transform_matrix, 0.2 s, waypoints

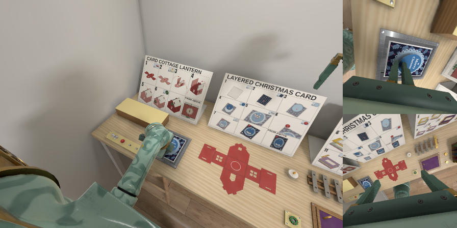R 604 -215 418, 0 0 -100, -17 -99 0, 110. L 424 236 31, 32 1 -95, 95 -1 32, 10. Base. Head 29 46. Camera 106 39 659, 61 33 -72, 48 -88 0
right matrix: 0.986 -0.165 -0.001 0.604 -0.165 -0.986 -0.001 -0.215 -0.001 0.001 -1.000 0.418; gripper: 0.110
left matrix: 0.004 0.948 0.317 0.424 1.000 -0.006 0.005 0.236 0.007 0.317 -0.948 0.031; gripper: 0.010
base: 0.000 0.000 0.000
head: 0.500 0.799

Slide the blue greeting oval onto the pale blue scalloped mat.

right matrix: 0.986 -0.165 -0.001 0.604 -0.165 -0.986 0.000 -0.215 -0.001 0.000 -1.000 0.418
left matrix: 0.004 0.975 0.223 0.424 1.000 -0.005 0.002 0.236 0.003 0.223 -0.975 0.028; gripper: 0.009
